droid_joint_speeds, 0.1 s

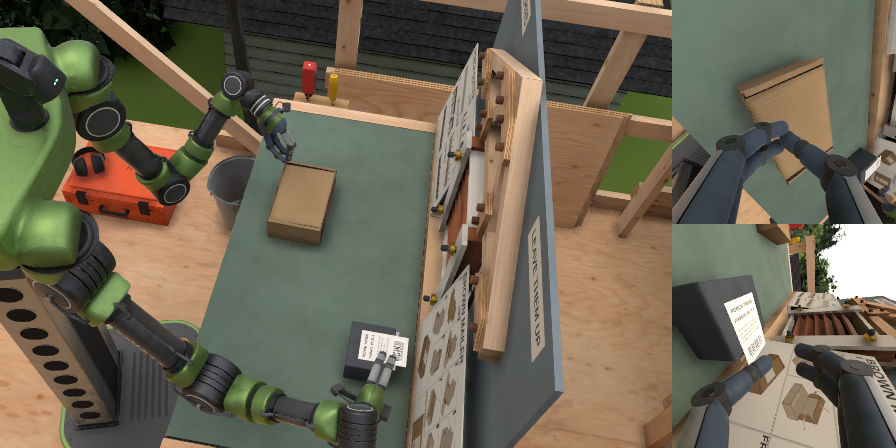R joints 31 40 77 38 -112 -75, 688 -358 175, 49 83 -26, 13 22 97, 24, tips 0 -21 146, 12 20 147, -12 20 147. L joints 29 15 125 63 -97 141, 536 294 162, 34 -32 -88, 64 -61 47, 0, tips 0 4 145, 12 -4 146, -12 -6 146. Torso joints 562. Base. Camera 415 -910 1472, 14 58 -80, 99 -14 6

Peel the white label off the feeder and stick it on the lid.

[-0.03, 0.24, -0.65, -0.10, 0.23, -0.39, 0.81, 0.000, 0.000, 0.000, 0.000, 0.000, 0.000, 0.000, 0.000, 0.000, 0.01, 0.00, -0.01, 0.01, 0.00, -0.01, 1.00, 0.000, 0.000, 0.000, 0.000, 0.000, 0.000, 0.000, 0.000, 0.000, 0.000, 0.000, 0.000, 0.00]
